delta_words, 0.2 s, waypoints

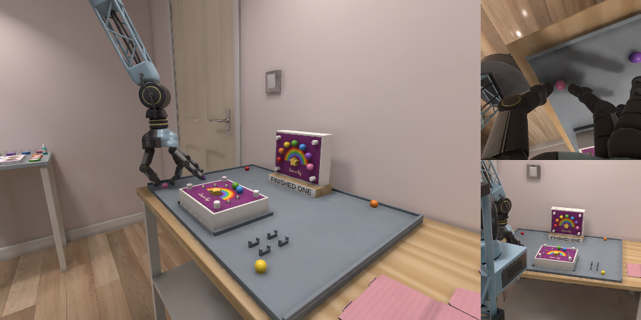R -263 233 751, 2 100 1, 97 -2 23, 27, tips 0 -26 176, 30 124 157, 0 24 178, -30 121 160. Camera 280, 0 22 98, 100 1 0

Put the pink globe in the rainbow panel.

R down 7 tipaway 0 open 1t500500500i500500500m500500500r500504496
